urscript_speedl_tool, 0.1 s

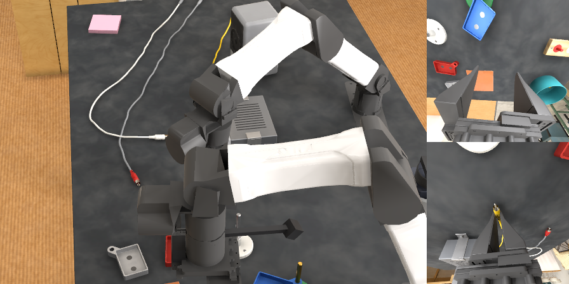R 14 1006 979, -9 98 20, -92 0 -38, 10. L 41 908 684, 0 100 0, 5 0 -100, 75. Camera 1023, 1 66 75, 100 -1 0

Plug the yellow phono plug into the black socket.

speedl(in_tool([-0.051, 0.019, -0.123, -0.37, 0.03, -0.61]), a=5) # right
rq_move(255) # right
speedl(in_tool([0.000, 0.000, 0.000, 0.00, 0.00, 0.00]), a=5) # left
rq_move(0) # left
